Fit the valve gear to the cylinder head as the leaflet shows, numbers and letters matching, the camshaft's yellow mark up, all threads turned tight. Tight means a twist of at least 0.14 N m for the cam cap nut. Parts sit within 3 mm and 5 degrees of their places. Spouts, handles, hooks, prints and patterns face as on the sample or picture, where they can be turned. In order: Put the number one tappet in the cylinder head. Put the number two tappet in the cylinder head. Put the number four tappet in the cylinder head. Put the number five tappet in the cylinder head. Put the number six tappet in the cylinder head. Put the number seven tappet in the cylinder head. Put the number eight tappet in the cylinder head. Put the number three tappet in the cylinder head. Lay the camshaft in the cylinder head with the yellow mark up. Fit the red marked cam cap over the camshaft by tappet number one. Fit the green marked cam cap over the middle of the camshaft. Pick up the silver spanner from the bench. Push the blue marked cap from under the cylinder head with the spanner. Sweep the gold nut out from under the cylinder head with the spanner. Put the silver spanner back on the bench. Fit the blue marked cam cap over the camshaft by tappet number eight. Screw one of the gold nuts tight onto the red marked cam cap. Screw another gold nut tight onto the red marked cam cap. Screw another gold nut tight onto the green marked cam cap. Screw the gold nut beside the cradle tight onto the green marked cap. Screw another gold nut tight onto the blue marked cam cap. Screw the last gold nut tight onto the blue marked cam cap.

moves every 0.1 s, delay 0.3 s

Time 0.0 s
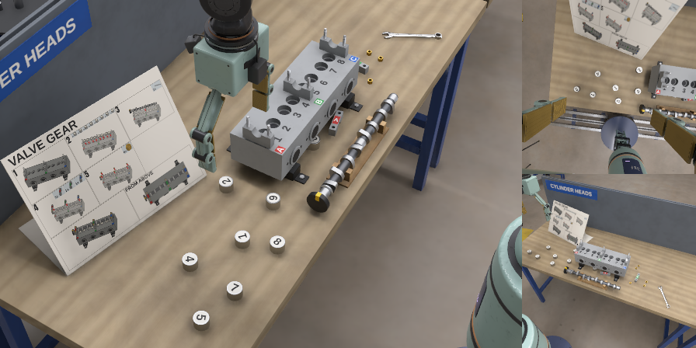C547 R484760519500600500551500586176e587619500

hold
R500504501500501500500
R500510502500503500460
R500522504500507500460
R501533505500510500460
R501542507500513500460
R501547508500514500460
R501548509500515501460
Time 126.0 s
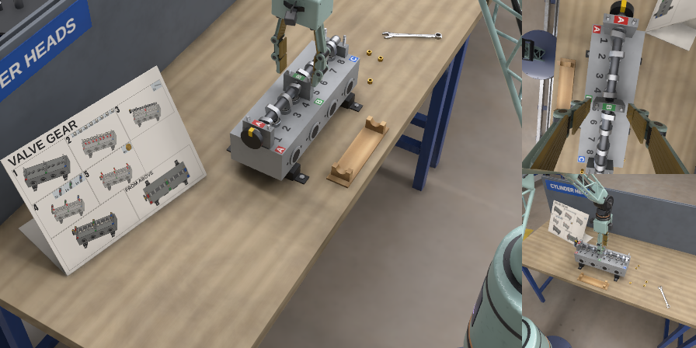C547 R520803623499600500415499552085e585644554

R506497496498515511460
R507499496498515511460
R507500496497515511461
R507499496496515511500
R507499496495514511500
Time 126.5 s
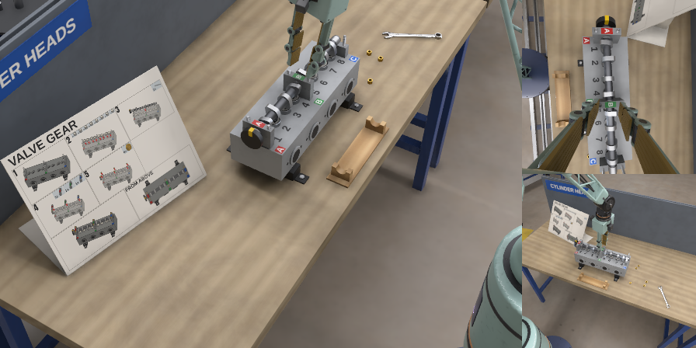C547 R522798621483598501430487570032e596638551

R507499496494514511500
R507499496494514511500
R506500495494514512500
R506501495493513512500
R507501496492513511500
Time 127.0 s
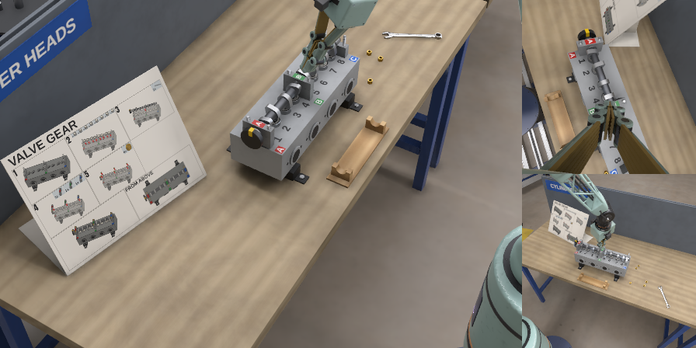C547 R526798619463593501456482588000e605635550

R507501496492513511500
R507502496491513511500
R507503496491512511500
R506505496490511512500
R506506496490511512500
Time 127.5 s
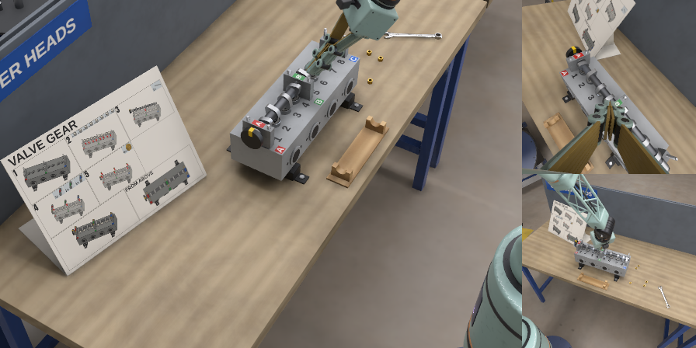C547 R530798616444583501484487598000e612634553

R506508497489511511500
R507507495489510511500
R507509496488510512500
R507511496488510512500
R507512496488509511500
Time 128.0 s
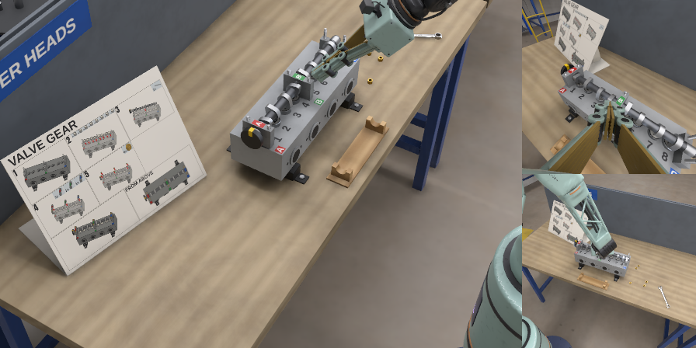C547 R534801614428570501507505600000e616638563

R507512496487508511500
R506513496486507512500
R506514496487507512500
R507514495486507512500
R507514495486506512500
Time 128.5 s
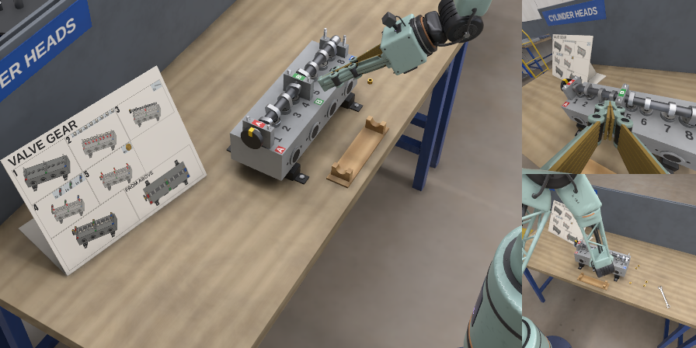C547 R537807612415553502521530593000e618650583

R507514496486505512500
R507514496485504512500
R507515496485504512500
R507516495485503512500
R507519495485503512500
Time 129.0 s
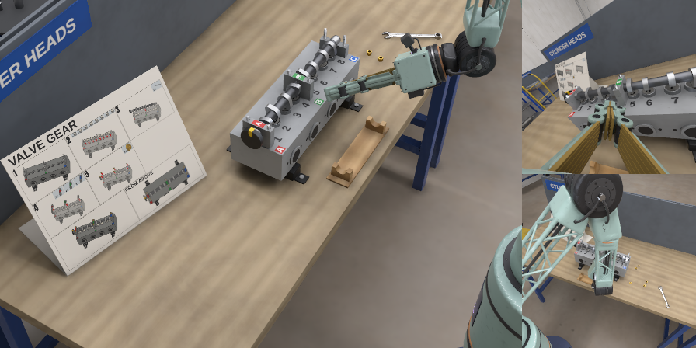C547 R541814609406534502523557579000e622669606

R506522496485502512500
R506524496487502511500
R505524496489501509500
R503519498493500506500
R501513499496500503500
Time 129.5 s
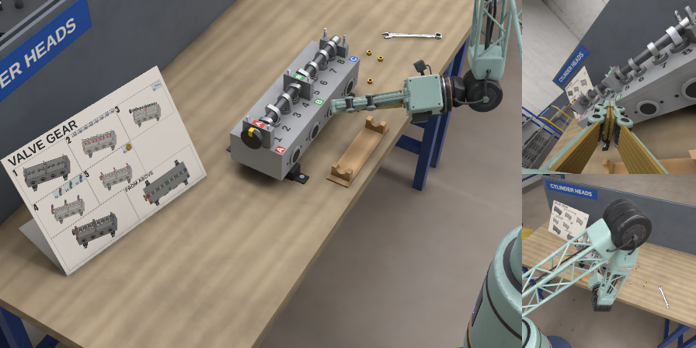C547 R545823607401516502514579560000e625693625

R501506499
hold
hold
hold
R500496501
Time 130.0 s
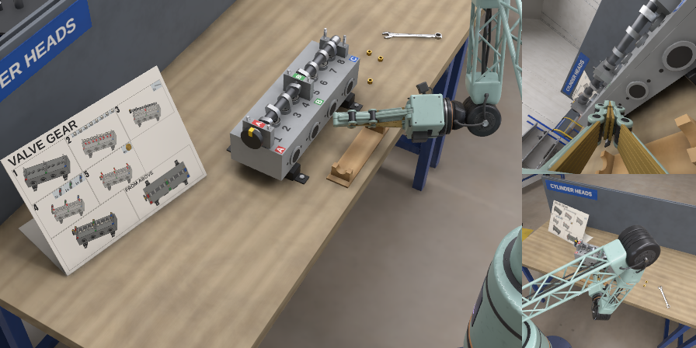C547 R546832606400506502506587550000e626713636

R502492503501499499540
R507490510503499496500
R513492518505500492500
R520495527507499489500
R525500534509498486500
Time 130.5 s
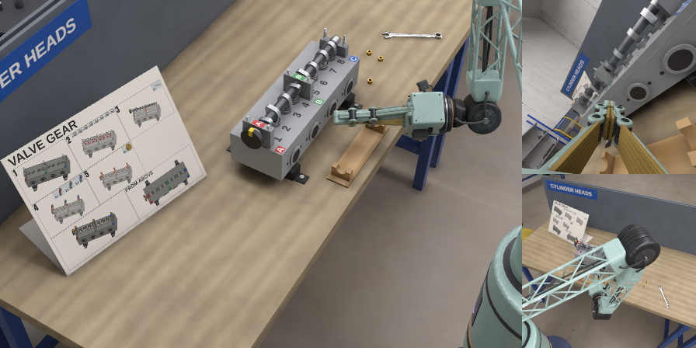C547 R547830607400508501507586551000e629706634

R528503538510497484500
R528503539510497483500
R528504540510498483500
R528504539510497483500
R528504539510496483500
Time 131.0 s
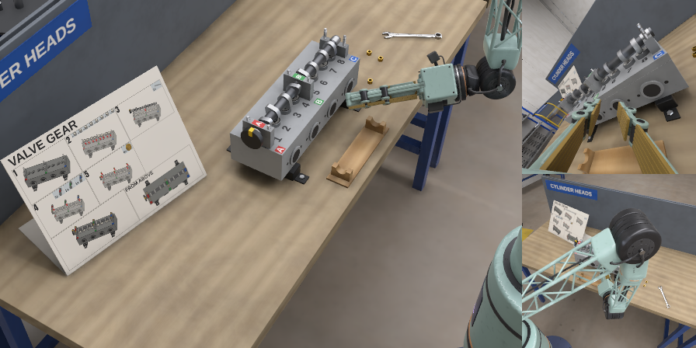C547 R558829622404526500521575562040e639688624

R527504539510496483500
R528504539510496483500
R528504539509495483500
R528504539509495483500
R527504540509494483500
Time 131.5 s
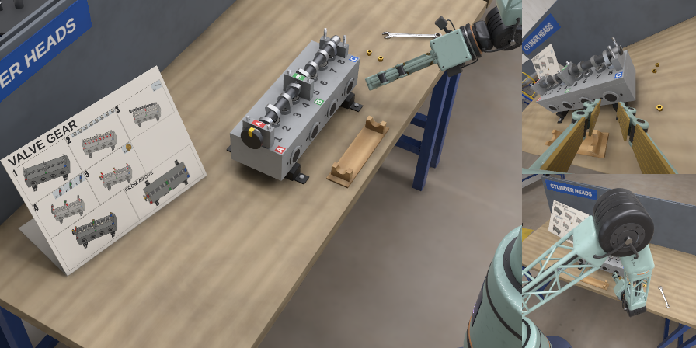C547 R575831646416555500534553578040e646671610

R526503539508493483500
R527504539508493482500
R527505538508493483500
R527505538507493483500
R527505539506492483500
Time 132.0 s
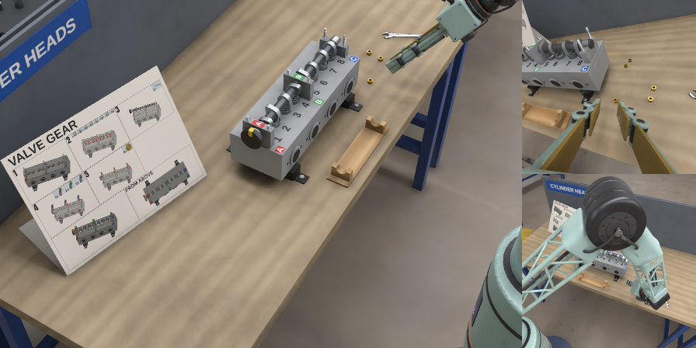C547 R591833667435576499535531589040e645667607

R527504539506491483500
R528505539506491483500
R526506538505491483500
R526505538504490483500
R527506538504490483500
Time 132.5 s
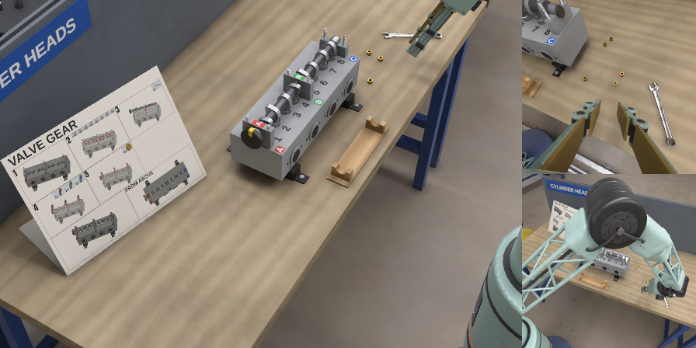C547 R605834686457590499527513595040e643670609

R528506538503490483500
R526507536503491484500
R520512530502492486500
R515514521502494489500
R508515512502496493500
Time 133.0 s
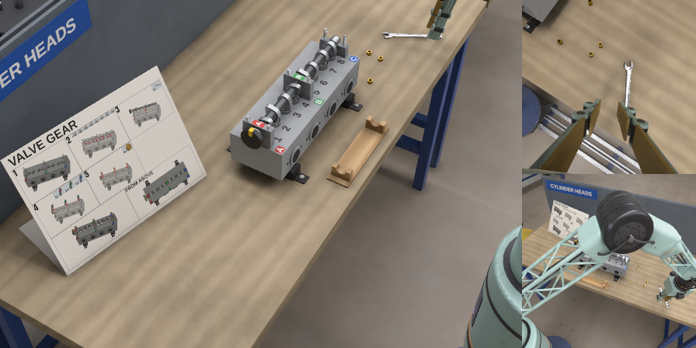C547 R622836710487599499508502600040e638682619

R504512503
R500507499501500498500
hold
hold
R500501500
